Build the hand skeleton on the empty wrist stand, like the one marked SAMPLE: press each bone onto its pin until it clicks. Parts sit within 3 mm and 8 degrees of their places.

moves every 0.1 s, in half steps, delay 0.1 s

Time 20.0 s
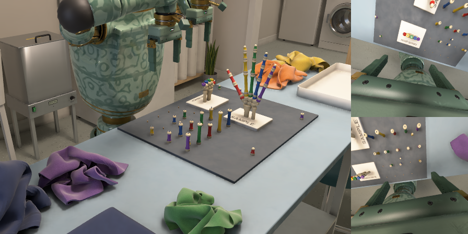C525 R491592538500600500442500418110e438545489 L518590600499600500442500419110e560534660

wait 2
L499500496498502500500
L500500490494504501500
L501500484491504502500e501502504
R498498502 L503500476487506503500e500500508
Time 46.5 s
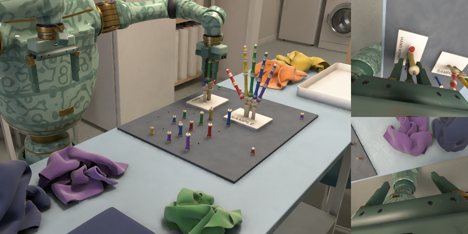C525 R421592489500600500435500424110e363545445 L531621593498600498576500436032e494566657

hold
L500492500498500500522
L500480502
L495462495500500498500
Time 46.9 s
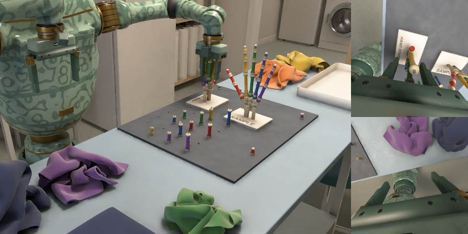C525 R421592489500600500435500424110e363545445 L531619593498600497576500436054e494565657

L483438472
L478424449
L485422432502500500500
L497426424502500500493
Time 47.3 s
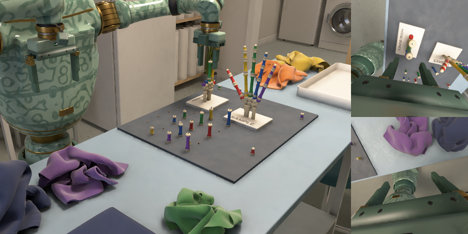C525 R421592489500600500435500424110e363545445 L527604583499600498576500436054e498560650

L515434417
L530444412500500498494
L541450410500500498500
L547458412500500498492
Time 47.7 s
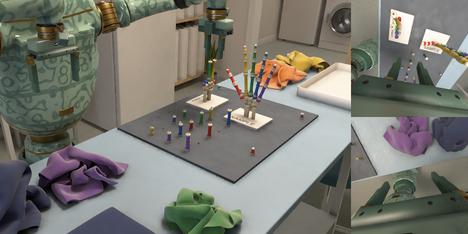C525 R421592489500600500435500424110e363545445 L535589561499600499577500436033e505550630

L549468412500500498500
L547494418
L537542438
L524582462
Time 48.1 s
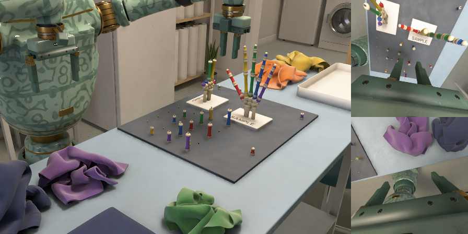C525 R421592489500600500435500424110e363545445 L543590546499600500577501436033e506547608

L513602486
L504610499
L502612502
L502600502500500498500
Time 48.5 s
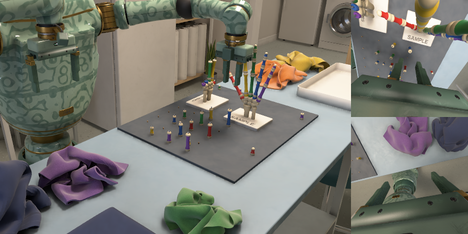C525 R421592489500600500435500424110e363545445 L544614544499600500576500436033e509560608

L500578502
L498550502
L500522502
L500504502
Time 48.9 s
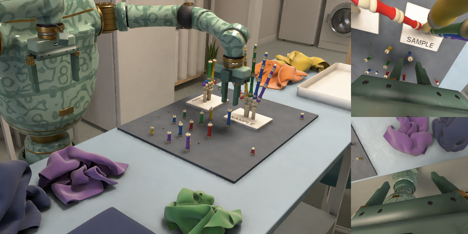C525 R421592489500600500435500424110e363545445 L544626544500600500576500436033e510566608

hold
hold
hold
L500524500500500500497
L500550500500500500494
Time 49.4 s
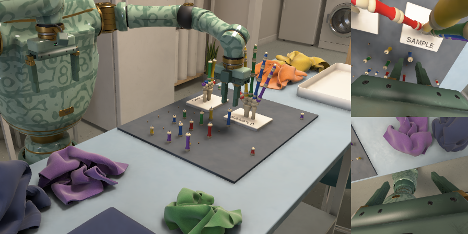C525 R421592489500600500435500424110e363545445 L544628544500600500576500436030e510567608

L500568500
L500572500
L500560500
L500540500
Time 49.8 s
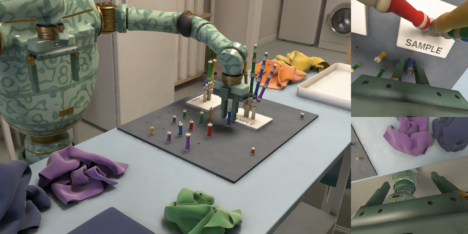C525 R421592489500600500435500424110e363545445 L545644544500600500576500435027e509574607

L500520500
L498504502498500500497
L498498502
hold
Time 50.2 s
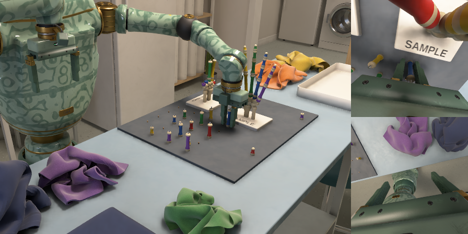C525 R421592489500600500435500424110e363545445 L544646544500600499576500436024e509576607

hold
L500500500500500500476
hold
hold
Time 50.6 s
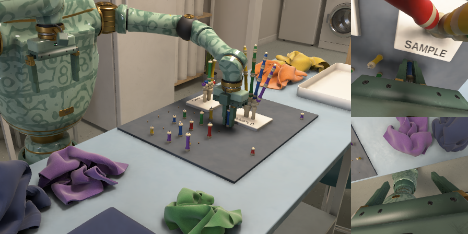C525 R421592489500600500435500424110e363545445 L545646544500600499576500435014e509576607

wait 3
L498482502
L498460502
L498434502
L498414500
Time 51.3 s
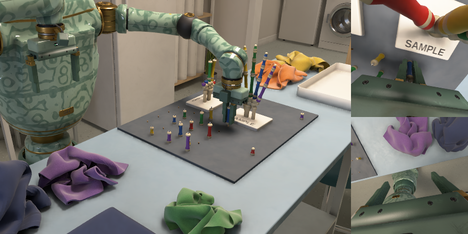C525 R421592489500600500435500424110e363545445 L544640544500600499576500435014e510572608

L500404500502500500500
L500402502
L500400502
L498398502
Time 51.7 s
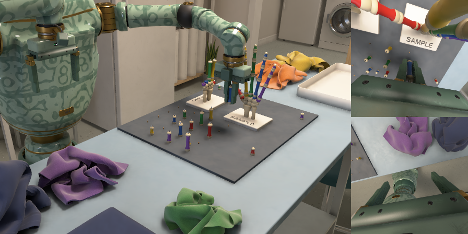C525 R421592489500600500435500424110e363545445 L545619544500600500576500435014e509561609

L494400507
L492406519502500498500
L484416540505500497500
L473434562505500497500
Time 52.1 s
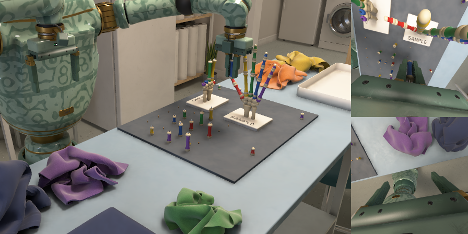C525 R421592489500600500435500424110e363545445 L543598547501600501576499435014e507550612

L466458579505500497500
L464484589507500497500
L461510590507500497500
L462530586507500497500
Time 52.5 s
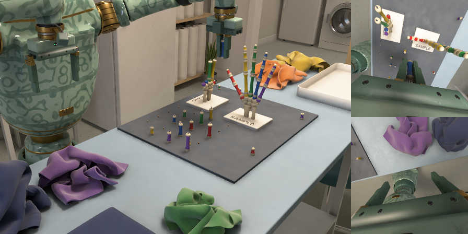C525 R421592489500600500435500424110e363545445 L536590564505600504576499435014e504548631

L465548581507498497500
L468560575507498497500
L474570566507500497500
L481574555
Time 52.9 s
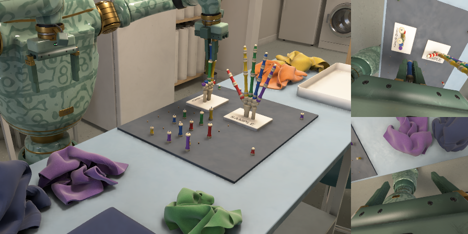C525 R421592489500600500435500424110e363545445 L529601582508599509577500436014e500557647

L488564538504500499500
L496546520
L499524506
hold
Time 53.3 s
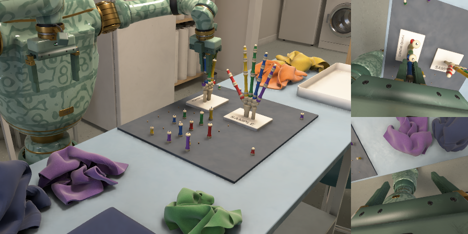C525 R421592489500600500435500424110e363545445 L527614589508599511577501436014e498562651

hold
hold
hold
L502510502498500500500
L503520505
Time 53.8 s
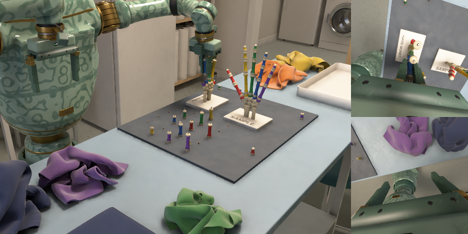C525 R421592489500600500435500424110e363545445 L527615589509599511577500436014e497562652

L501524504
L502520502
L502518502
L502518502
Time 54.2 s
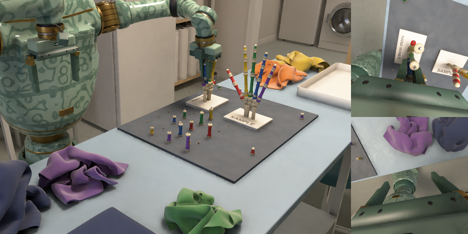C525 R421592489500600500435500424110e363545445 L528620589509599510577500436014e497563652

hold
L500506502
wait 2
L500500500
hold
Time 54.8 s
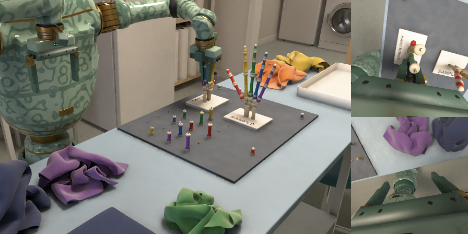C525 R421592489500600500435500424110e363545445 L528621589508599511577500436014e498564652

hold
hold
L500498500500500500500
hold
hold
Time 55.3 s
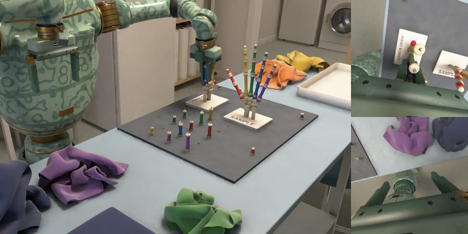C525 R421592489500600500435500424110e363545445 L528621589508599511577501436014e498563652

hold
L500500500500500500518
hold
hold
L498498502
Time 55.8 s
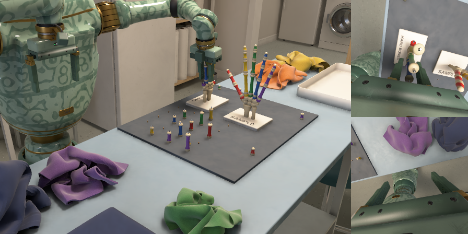C525 R421592489500600500435500424110e363545445 L528621589508599511577501436032e498563652

L498494502498500500522
L498482500
L496474489498500500497
L487480452498502500500
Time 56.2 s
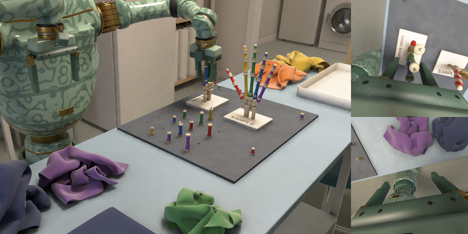C525 R421592489500600500435500424110e363545445 L527619589508599510577500436053e498563652

L480492416498500502497
L476502397497500504500
L475508393495500503497
L475510393493500503500
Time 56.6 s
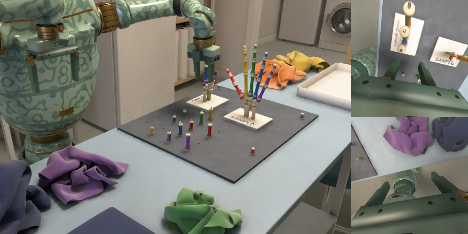C525 R421592489500600500435500424110e363545445 L523618570507599509576500435045e505560635

L475510393493500503497
L475510391495500503500
L475510391495500503497
L475510391495500503500
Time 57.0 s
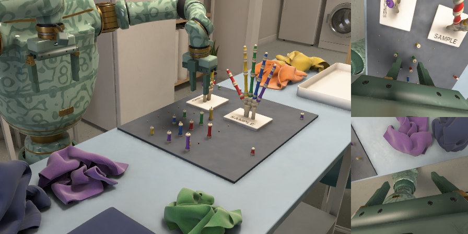C525 R421592489500600500435500424110e363545445 L518620547505600506576500436039e509560613

L475510391493500503497
L475510391493500503500
L475510391495500503496
L475512391495500503500
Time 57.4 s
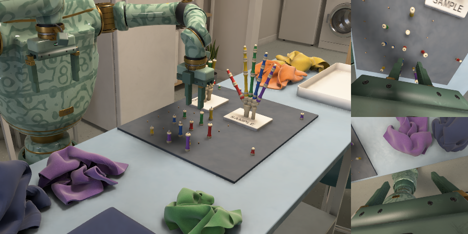C525 R421592489500600500435500424110e363545445 L513622522502600503576501436032e507562591

L478514400493500503500
L483520423
L490520451
L496512479
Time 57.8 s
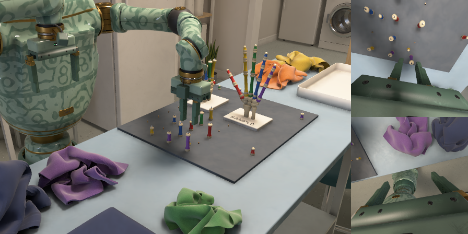C525 R421592489500600500435500424110e363545445 L508626503499600501576501436032e501566574

L501504494
L500500500
hold
hold
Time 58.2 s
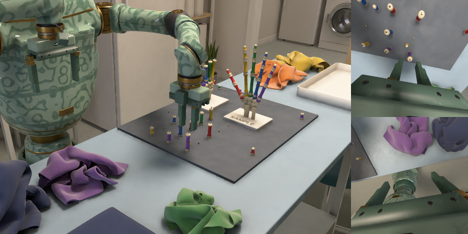C525 R421592489500600500435500424110e363545445 L508628501500600500577500436032e501566574

hold
hold
L502498502
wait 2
L500502502
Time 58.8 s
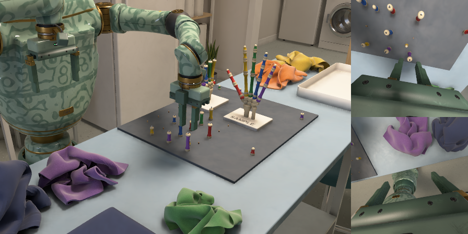C525 R421592489500600500435500424110e363545445 L509627501500600500576500436032e501566574

L500522502
L500546502500500500494
L500564502
L500570500
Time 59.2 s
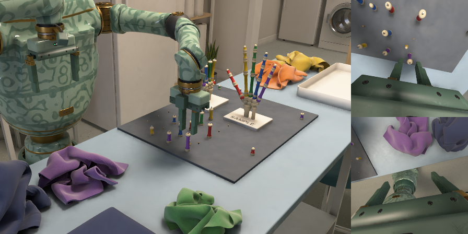C525 R421592489500600500435500424110e363545445 L509634502500600500576500436026e501572574

L500558500
L500538502
L500518502
hold
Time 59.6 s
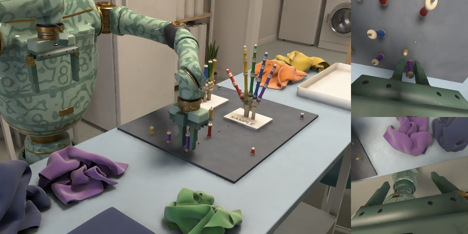C525 R421592489500600500435500424110e363545445 L509646502500600500576500436026e500577573

hold
L500498500500500500474
hold
hold
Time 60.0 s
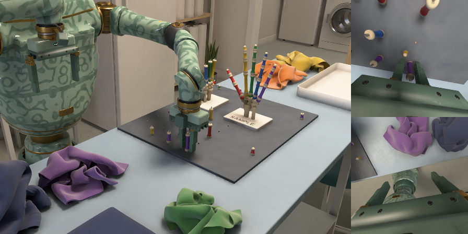C525 R421592489500600500435500424110e363545445 L509646502500600500577500436015e500577573

hold
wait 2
L500482502
L499462506
L502442521
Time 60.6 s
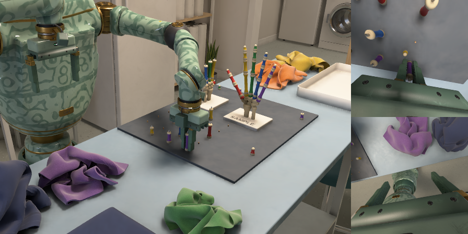C525 R421592489500600500435500424110e363545445 L509643502500600500577500436014e501575574

L506428540502502498500
L512432564507500495500
L512440580509500494500
L513446586509500496500
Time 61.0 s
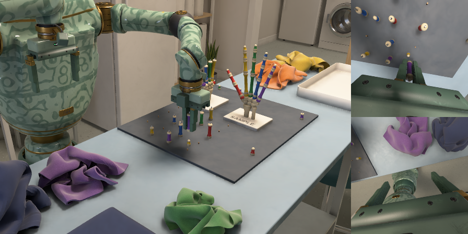C525 R421592489500600500435500424110e363545445 L511629512503600502576499435014e506564586

L514450591509500496500
L516454593509500494500
L515456595509500494500
L517464597509500494500
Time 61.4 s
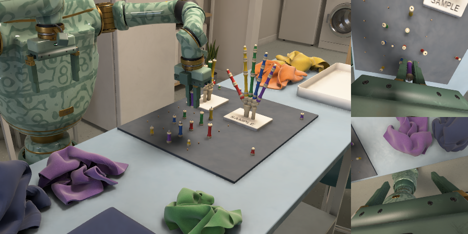C525 R421592489500600500435500424110e363545445 L514619532508599508576499435014e508556603

L517470597509500494500
L519478600511498494500
L518486602511498494500
L518494604512500492500
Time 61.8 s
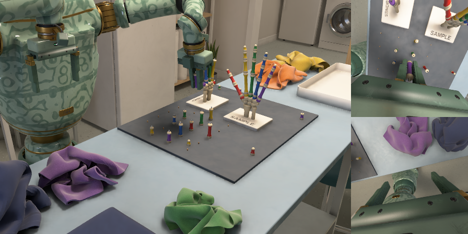C525 R421592489500600500435500424110e363545445 L518613553513598514576499435014e507553621

L518500604510500492500
L518504604512500492500
L517508597512500492500
L514514572
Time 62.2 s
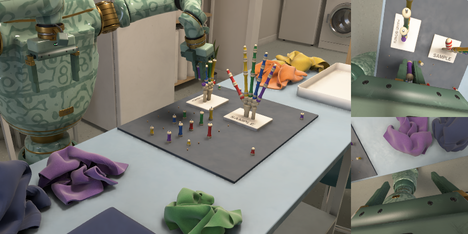C525 R421592489500600500435500424110e363545445 L522613578519596522576499435014e503554639

L511518547
L505512524502500498500
L500502508
hold
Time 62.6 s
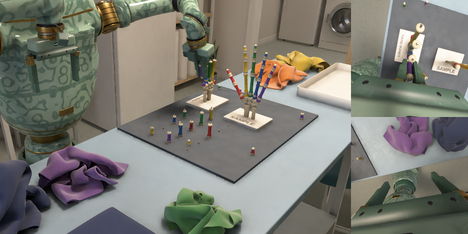C525 R421592489500600500435500424110e363545445 L524616585520595523576500435014e501556644

hold
hold
L503510505500498502500
L504520509
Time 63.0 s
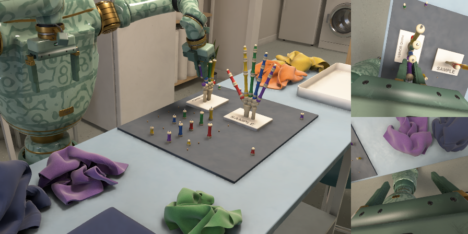C525 R421592489500600500435500424110e363545445 L524617585519595523576500436014e501557644

L504522509
L503520507
L503518505
L503516505
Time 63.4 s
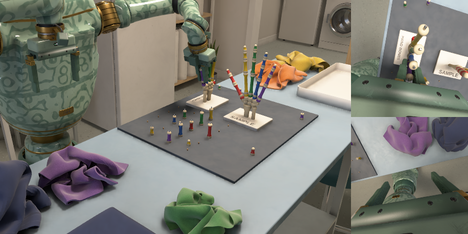C525 R421592489500600500435500424110e363545445 L525621586519595523577500436014e501559645

L503512507
hold
hold
L500500502
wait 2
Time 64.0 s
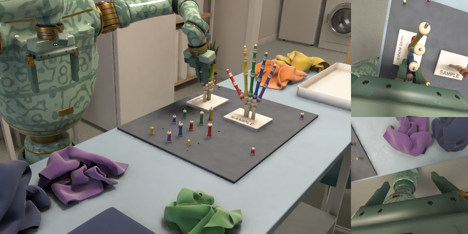C525 R421592489500600500435500424110e363545445 L525622586519595523577500436014e501559645

hold
L500498502
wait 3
L500498502500500500518
hold
hold
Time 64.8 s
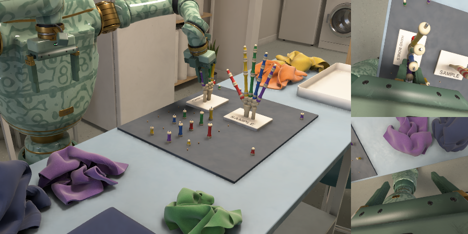C525 R421592489500600500435500424110e363545445 L525622586519595523577500436033e501559645

L498500500
L498496500500500500522
L496484497
L490476490498500502500
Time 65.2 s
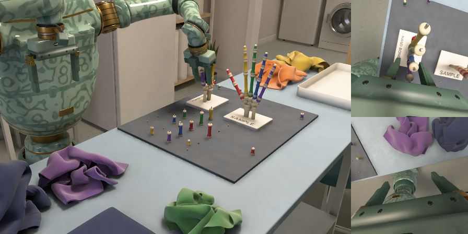C525 R421592489500600500435500424110e363545445 L525621586519595523577500436054e501558645

L475484462493500505500
L462498435490500508500
L459510418487500512500
L465516411487500512495
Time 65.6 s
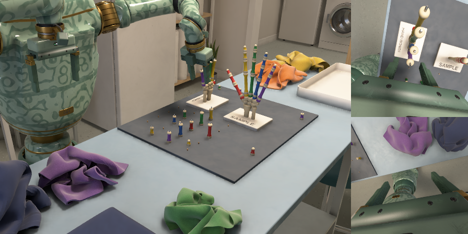C525 R421592489500600500435500424110e363545445 L519619576515597518577500436054e504557637

L482516407488500510500
L499514404488500510494
L511514404488500508500
L521512406488500508495
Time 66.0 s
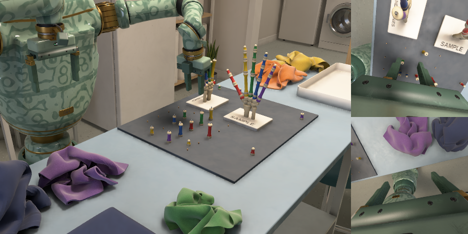C525 R421592489500600500435500424110e363545445 L517623555507599510577501436043e508559620

L527510408491500506500
L531510408491500506494
L530514410491500506500
L529516416491500504500
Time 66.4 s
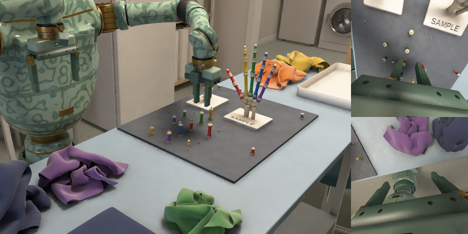C525 R421592489500600500435500424110e363545445 L523626535501600504577501436032e509562602

L523518439493500503500
L513518464
L507512485
hold
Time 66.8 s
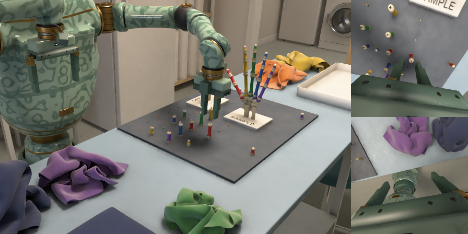C525 R421592489500600500435500424110e363545445 L526630523499600501577502436032e508565593

L500500500498500498500
hold
hold
L500502500
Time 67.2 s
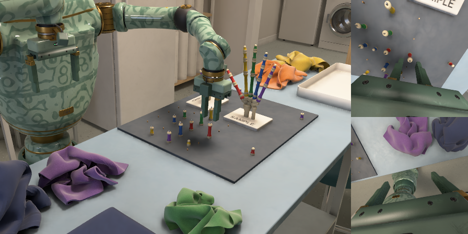C525 R421592489500600500435500424110e363545445 L527630523500600500577500436032e508565593

L500518500
L498538498500502500494
L498554498
L500560500500500498492
